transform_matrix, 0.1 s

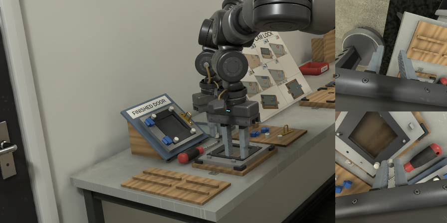R 542 -20 71, -1 0 -100, 86 51 -1, 13. L 469 283 119, 0 0 -100, 87 -49 0, 31. Base. Camera 395 1465 560, 18 -95 -27, -98 -16 -11
right matrix: -0.506 0.863 -0.006 0.542 0.863 0.506 -0.003 -0.020 0.001 -0.007 -1.000 0.071; gripper: 0.013
left matrix: 0.488 0.873 0.001 0.469 0.873 -0.488 0.001 0.283 0.002 0.000 -1.000 0.119; gripper: 0.031
base: 0.000 0.000 0.000

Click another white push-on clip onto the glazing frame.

right matrix: -0.507 0.862 -0.001 0.555 0.862 0.507 0.000 0.013 0.000 0.000 -1.000 0.066; gripper: 0.000
left matrix: 0.488 0.873 0.000 0.469 0.873 -0.488 0.001 0.284 0.001 0.000 -1.000 0.119
